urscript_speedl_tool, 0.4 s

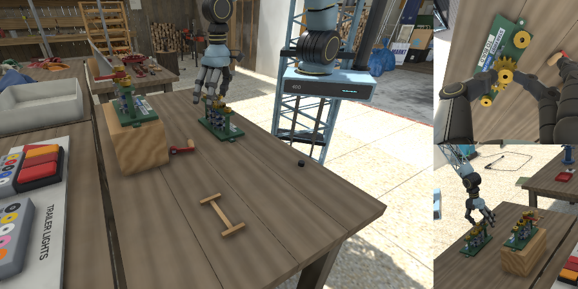R 2 273 827, 0 100 0, -60 0 -80, 22, tips 0 -25 175, 30 95 176, 0 21 177, -30 96 176. Base. Camera 436, -1 52 85, 100 2 0

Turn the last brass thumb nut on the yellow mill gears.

speedl(in_tool([0.000, 0.001, 0.000, -0.01, 0.00, -0.35]), a=5)
rq_move(220)
set_thumb([0.000, -0.030, 0.010])
set_index([0.000, 0.000, 0.000])
set_middle([0.000, 0.051, 0.018])
set_ring([0.000, 0.004, -0.001])
set_base([0.000, 0.000, 0.000])
